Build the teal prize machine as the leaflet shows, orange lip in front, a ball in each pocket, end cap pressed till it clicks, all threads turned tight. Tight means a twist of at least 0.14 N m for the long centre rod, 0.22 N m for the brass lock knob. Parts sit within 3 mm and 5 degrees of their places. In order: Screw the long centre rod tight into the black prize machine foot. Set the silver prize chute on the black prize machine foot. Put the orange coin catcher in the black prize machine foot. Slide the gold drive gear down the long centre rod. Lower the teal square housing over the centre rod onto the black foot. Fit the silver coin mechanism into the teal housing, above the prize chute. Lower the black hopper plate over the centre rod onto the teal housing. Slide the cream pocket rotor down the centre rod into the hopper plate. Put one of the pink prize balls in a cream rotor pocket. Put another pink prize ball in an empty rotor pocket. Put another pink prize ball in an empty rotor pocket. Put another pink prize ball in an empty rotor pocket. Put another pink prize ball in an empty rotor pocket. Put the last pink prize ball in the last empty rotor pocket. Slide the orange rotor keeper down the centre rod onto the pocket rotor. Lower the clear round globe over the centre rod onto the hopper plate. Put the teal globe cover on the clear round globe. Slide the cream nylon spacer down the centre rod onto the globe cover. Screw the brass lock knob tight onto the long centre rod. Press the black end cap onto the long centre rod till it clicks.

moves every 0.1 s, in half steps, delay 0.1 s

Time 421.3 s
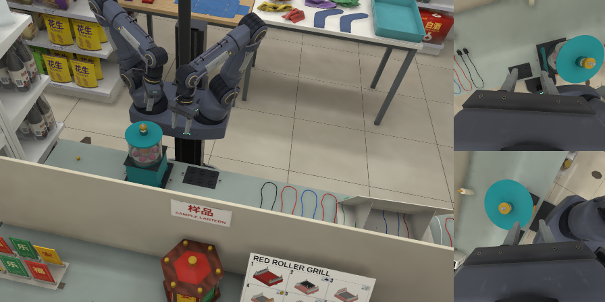C547 R442771557481598493465500594040e398689611 L478771525490598482413500549048e541689583

hold
B496507499
B490519499
B484532498
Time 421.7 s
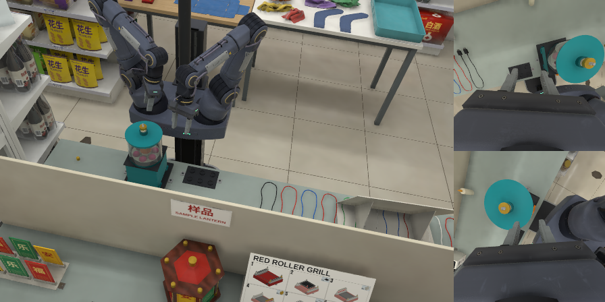C547 R443771557481598493465500594040e402689613 L479771525490598482413500549048e545689585

B479543497
B475550496
B473553496
B474550496
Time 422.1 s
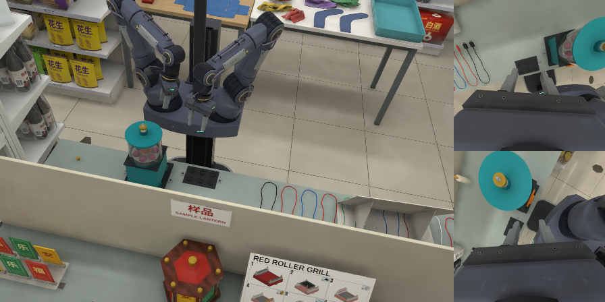C547 R464771564481598493466500594040e424689620 L500771532489598482413500550048e567689591

B476545496
B481537497
B487526498
R494500499 B494513499
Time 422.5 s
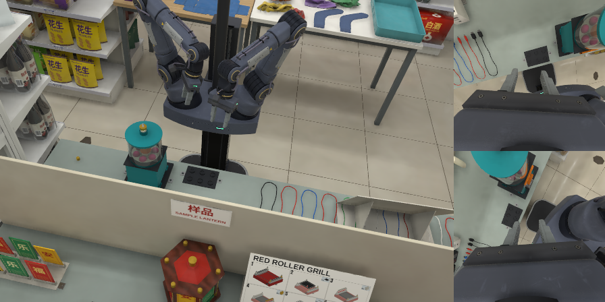C547 R483771571480598493467500594040e441689626 L519771538489598482414500551048e583689595

hold
hold
hold
hold
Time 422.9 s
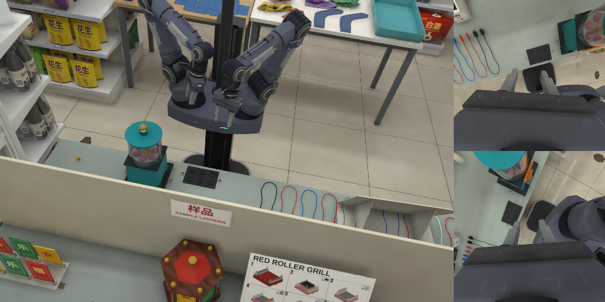C547 R484771571481598493467500595040e442689626 L519771538489598482414500551048e584689595

hold
hold
hold
R481500489500492500500 L519510491500492500486
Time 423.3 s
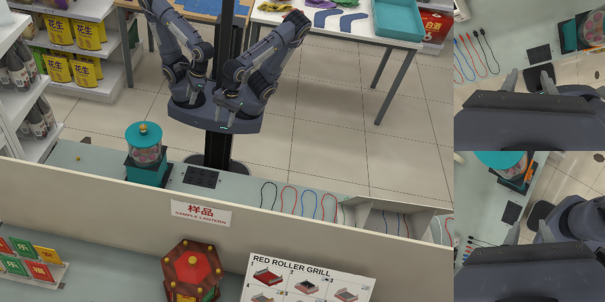C547 R484771571481598493467500594040e442689626 L520771538489598482414500551048e584689595

R460500476500482500500 L541522481500484500500
R440498463500474500500 L562534468499476502500
R425498452500468500500 L578542462498472499500
R417498446500462500500 L586548457498468499500
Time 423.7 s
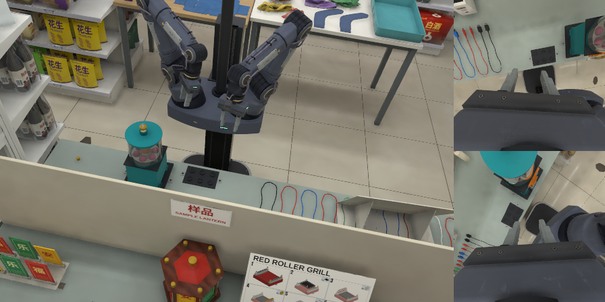C547 R475771565482598491454500589040e438690629 L530776533491598481408499539044e586690596

R415500445499462502500 L587548455498466499500
R413500444497462501500 L589548456498466499500
R415498445497462501500 L587548455498468499500
R417498446499462502500 L587548455498468499500
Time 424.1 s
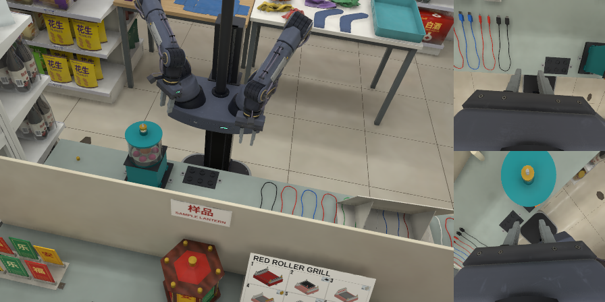C547 R456771552486598486431501572040e437691630 L549787523496598479401500515034e585690592

R417498446499462502500 L589548456498466499500
R417498446500462500500 L586546457498468499500
R414498447500462500500 L589546456498468499500
R415500445499462502500 L589548456498466499500
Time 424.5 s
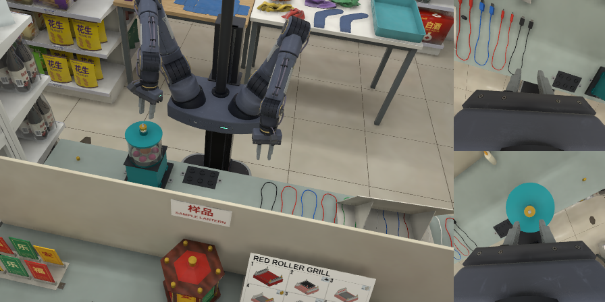C547 R438771540491598482413501549040e439690624 L568798513502598478400500491034e582691583

R418500447499462502500 L588548458498466499500
R418498449499462502500 L586546459498468499500
R416498448497462501500 L586546457498468499500
R415498445497460501500 L589548456496466498500
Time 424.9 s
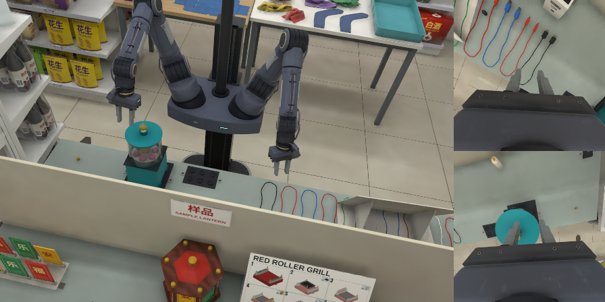C547 R420771528495598480403500524040e440691611 L587809503508597479406500466034e581697569

R417498446499460502500 L588550458496466498500
R420500449500462500500 L588548458498468499500
R424500454500466500500 L586548457498468499500
R441498465499474502500 L586548459498466499500
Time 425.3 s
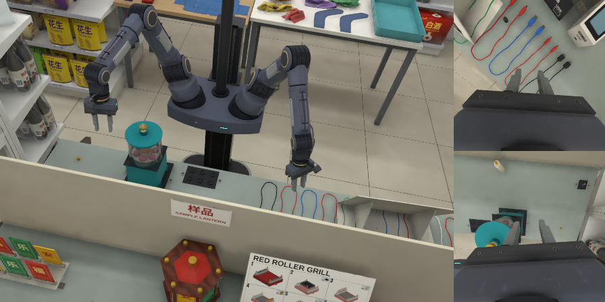C547 R402771516502598480400501495040e434698595 L607820494513597480417500444034e584707555

R460498476497482501500 L586550459498466499500
R482498490 L586550459498468499500
R496498500500498500500 L586550459498468499500
L586554459498466499500
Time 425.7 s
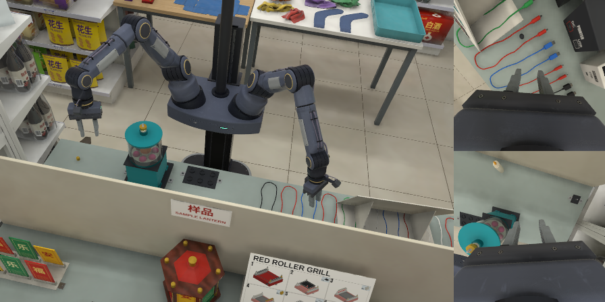C547 R394771511504598480401501484040e431702591 L625831484518597484434500425034e589722543

L578554462499468497500
R499500502 L560556472499472497500
L539554480498478499500
L519550491498486499500
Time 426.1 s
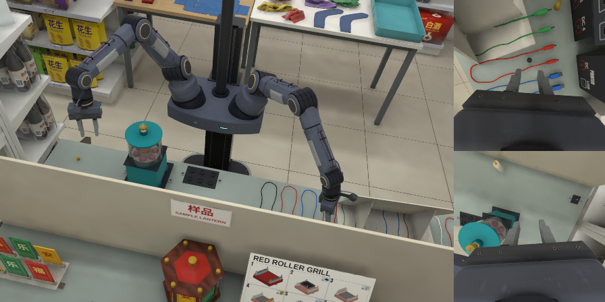C547 R394771511504598480401500484040e431702590 L640844477522597489452501412034e594739534

L507540499498492499500
L501522503
hold
hold
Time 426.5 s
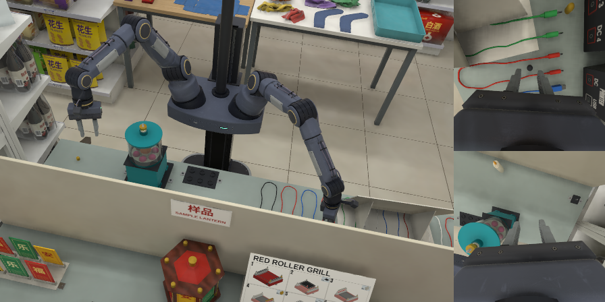C547 R394771511504598480401500484040e431702591 L642851476523597489457500410034e594744533

hold
hold
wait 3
L500502500500494500500
L501506498500486500500
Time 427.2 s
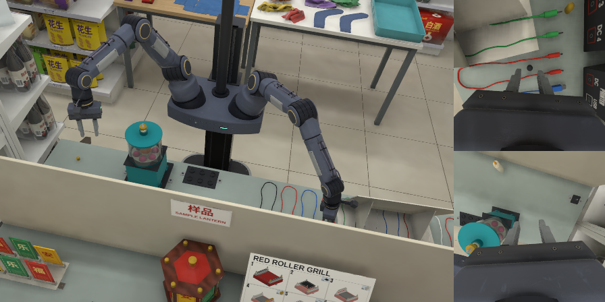C547 R394771511504598480401500484040e431702590 L642851476523597489457500410034e594745532

L503512499500478500500
L503514499501474498500
L503514499501476498500
L503512499498478499500
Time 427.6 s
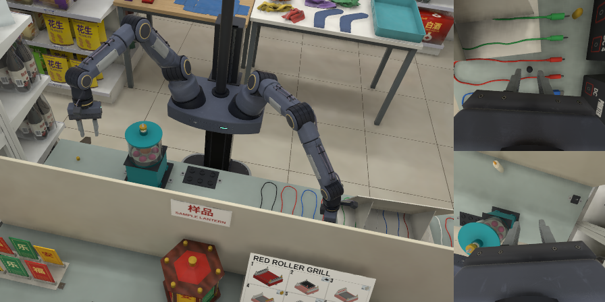C547 R394771511504598480401500484040e431702590 L643854475525597494473501404034e592750530

L504520502498486499500
L501530503500494500500
L500530500
L499524502
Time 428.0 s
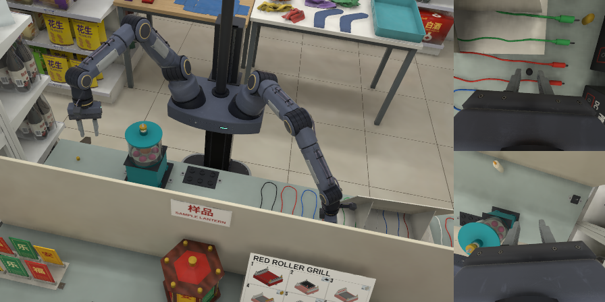C547 R394771511504598480401500484040e431702591 L643859475526597496481501402034e592756529

L499512502
hold
hold
L499498502500500500466
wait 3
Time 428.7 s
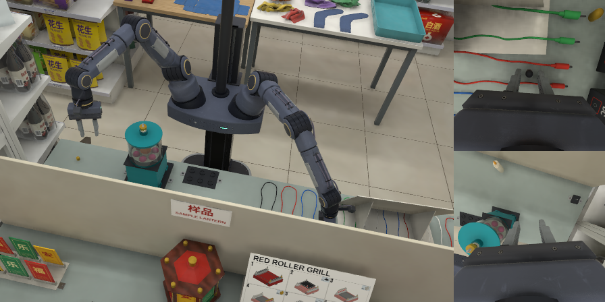C547 R394771511504598480401500484040e431702591 L643862475526597496481500402034e592757529

hold
hold
hold
hold
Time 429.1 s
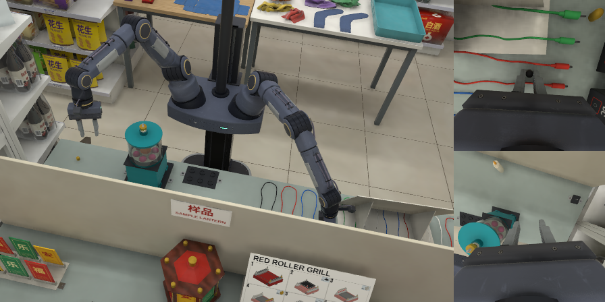C547 R394771511504598480401500484040e431702590 L643862475526597496481501402015e592757529

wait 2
L499474502
L497452503500502500500
L487440505500510500500
L472442509500520500500
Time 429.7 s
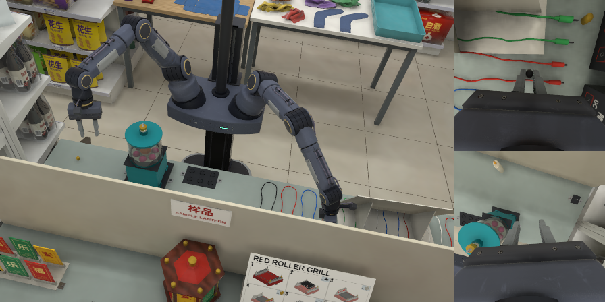C547 R394771511504598480401500484040e431702591 L642854475526597495478500402015e591750530

L444442517500530500500
L421446526500534500500
L408448530500536500500
L404450530502538501500
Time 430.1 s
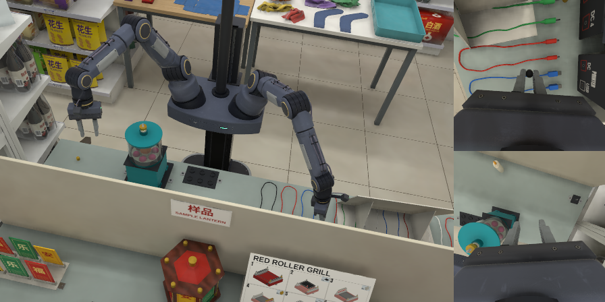C547 R394771511504598480401500484040e431702590 L627842480524596488455500411015e584731535

L401452531502540501500
L404456530500540500500
L399454530500540500500
L404456530502538501500
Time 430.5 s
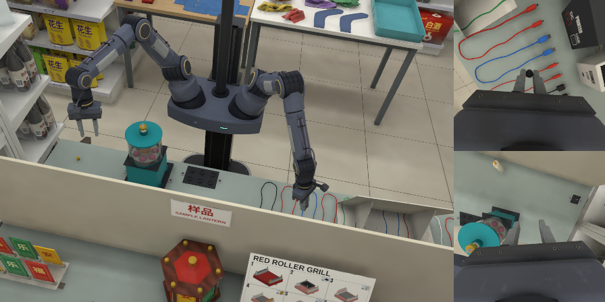C547 R394771511504598480401500484040e431702590 L606833486519596482431500428015e576716544

L401454531502538501500
L404456530500538500500
L401456531499538502500
L403458532501538503500
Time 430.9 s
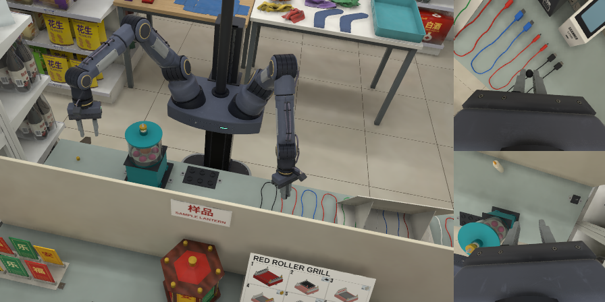C547 R394771511504598480401501484040e431702590 L584823492513596477413500451015e570705554

L403456532502538501500
L401456531500538500500
L401458531500538500500
L401458531500540500500
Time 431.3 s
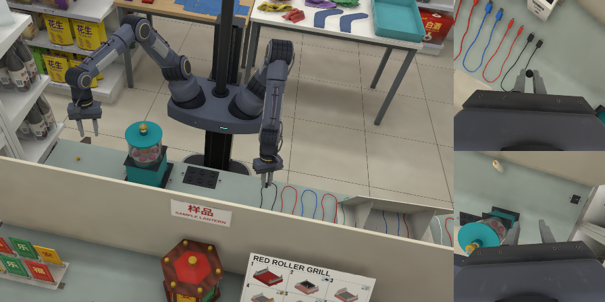C547 R394771511504598480401501484040e431702590 L563814499506596474402500478015e566698564

L401456531502540501500
L400456533502540501500
L400456535500540500500
L402458534500538500500
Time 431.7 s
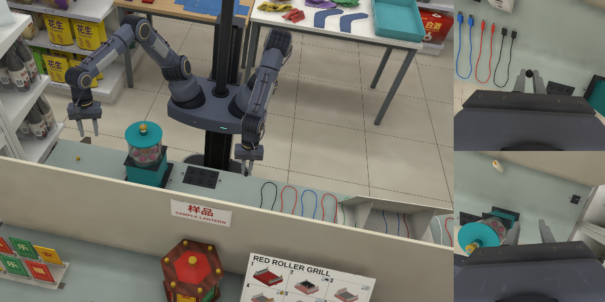C547 R394771511504598480401501484040e431702590 L541805505498597474400500507015e565693572

L400458533500540500500
L403458532501538503500
L402458534501538503500
L401456535500538500500
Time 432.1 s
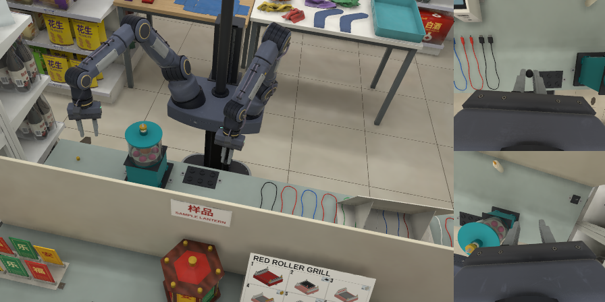C547 R394771511504598480401501484040e431702590 L519795512491597476407500536015e563692576

L404458534500538500500
L402458534499540502500
L402458534501540503500
L402460534502538501500
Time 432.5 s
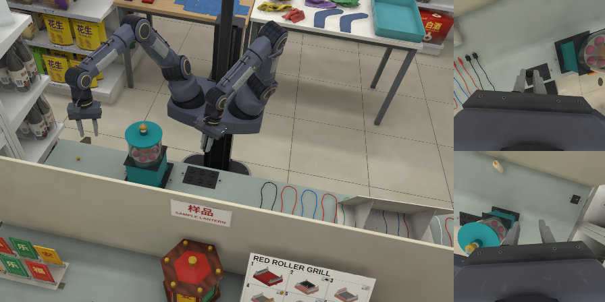C547 R394771511504598480401501484040e431702590 L497786519484597480422500562015e559692576

L403460532500538500500
L404460534500538500500
L403458536499538502500
L403458536499538502500
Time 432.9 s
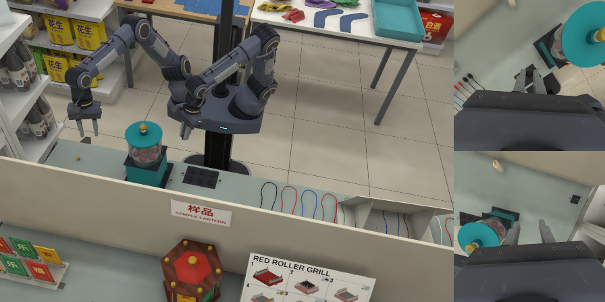C547 R394771511504598480401501484040e431702590 L476778526479597485442500582015e551694574

L404460534500538500500
L401460535500540500500
L404464534501540503500
L405466537501538503500
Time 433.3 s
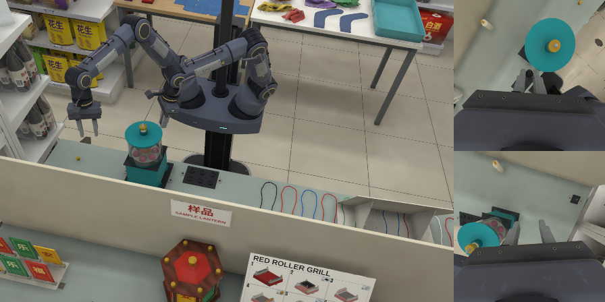C547 R394771511504598480401501484040e431702590 L454769533476597492469500595015e539699570

L417474531500532500500
L430488526499528502500
L458512516499520502500
L485534509499514502500
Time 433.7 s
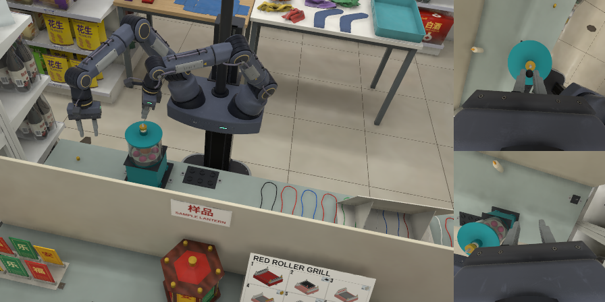C547 R394771511504598480401501484040e431702590 L439768539475597498489500599015e528705568

L498540504
L504536502
L504522502500500500500
hold
